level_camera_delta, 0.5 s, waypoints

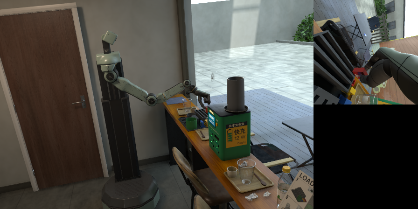R 351 743 2100, 11 82 -57, 98 0 18, 6, tips 20 38 148, 21 73 150, 8 53 79, -14 51 70. Base. Camera 881, -3 31 95, 99 11 0

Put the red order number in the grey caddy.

R520522420499499500494t501505499i501494498m500500500r500500500 B500500500
